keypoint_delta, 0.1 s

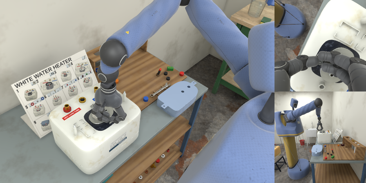R -65 874 716, 0 100 0, -94 0 33, 0, tips 0 -14 160, 15 4 158, -15 13 161. Base. Camera 1113, 5 70 71, 100 -7 0

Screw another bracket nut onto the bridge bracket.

R499500500504500495495500503t500497500i500504500m500503500 B500500500
